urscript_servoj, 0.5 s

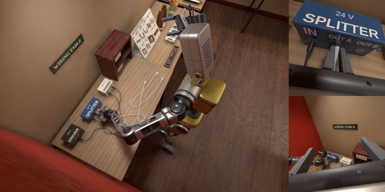R joints 83 51 -14 135 -97 76 39, 339 -126 598, 72 69 -7, 70 -72 2, 110. L joints 74 59 -113 83 3 -27 -77, 588 402 45, 80 10 -59, 12 -99 0, 11. Torso joints 464. Base. Camera 28 625 1239, 24 -40 -88, -85 -53 1
servoj([1.4418, 0.8818, -0.2370, 2.3539, -1.7010, 1.3324, 0.6800]) # right
rq_move(0) # right
servoj([1.2865, 1.0331, -1.9653, 1.4491, 0.0526, -0.4789, -1.3467]) # left
rq_move(230) # left
set_torso([0.464])
set_base([0.000, 0.000, 0.0000])

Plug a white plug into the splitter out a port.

servoj([1.4379, 0.8833, -0.2348, 2.3540, -1.7003, 1.3306, 0.6779]) # right
servoj([1.2721, 1.0191, -1.9391, 1.4258, 0.0205, -0.4827, -1.3257]) # left
rq_move(254) # left
set_base([0.000, 0.000, -0.0002])
